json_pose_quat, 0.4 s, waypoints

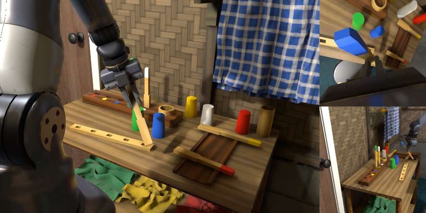R 456 75 158, 25 -23 -94, 58 -74 34, 16. Base. Camera -135 -358 466, 79 46 -40, 51 -86 2
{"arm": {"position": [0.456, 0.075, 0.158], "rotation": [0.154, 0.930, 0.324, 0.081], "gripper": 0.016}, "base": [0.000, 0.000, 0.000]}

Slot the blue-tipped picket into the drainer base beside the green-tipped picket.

{"arm": {"position": [0.514, 0.175, 0.182], "rotation": [0.045, 0.958, 0.103, 0.265], "gripper": 0.008}}
